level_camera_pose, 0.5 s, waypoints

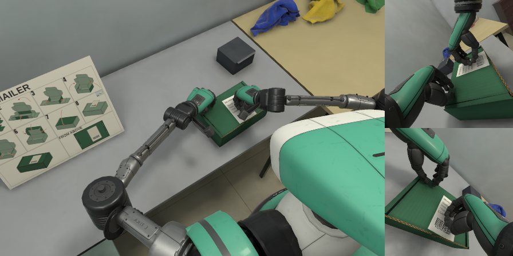R 199 895 634, 2 100 10, -52 -7 85, 2, tips 16 43 120, 21 56 123, 4 63 124, -13 65 122, -27 67 109. L 80 888 637, 21 91 37, -54 42 -73, 7, tips 15 -36 124, 21 -58 126, 4 -58 125, -12 -58 122, -28 -61 109. Base. Camera 1777, 2 85 52, 100 -2 0
R550724409502600510448493585002t500500500i500500500m500500500r500500500l500500500 L520722409521591537446542427007t500500500i500500500m500500500r500500500l500500500 B500500500

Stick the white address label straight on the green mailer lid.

R550723409501599511448491585041t499472504i500519503m500512501r500511500l500511500 L520724409521591536445541427019t501512502m500501500r500499500
